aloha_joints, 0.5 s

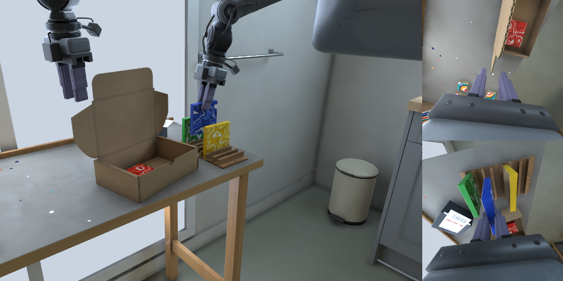R joints 96 49 -116 99 -54 7 64, 505 -239 156, 7 25 -97, -97 24 -1, 16. L joints 105 18 -119 74 -68 22 -124, 591 143 244, 0 -6 -100, -100 0 0, 30. Torso joints 646. Base. Camera -47 564 410, 51 -78 -36, -83 -55 3
[1.835, 0.321, -2.070, 1.284, -1.189, 0.384, -2.166, 0.31, 1.675, 0.853, -2.031, 1.732, -0.945, 0.117, 1.125, 0.17, 0.646, 0.000, 0.000, 0.000]

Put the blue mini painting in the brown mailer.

[1.827, 0.319, -2.072, 1.282, -1.183, 0.379, -2.165, 0.31, 1.642, 0.781, -1.878, 1.737, -0.959, 0.177, 1.568, 0.13, 0.651, 0.000, 0.000, 0.000]
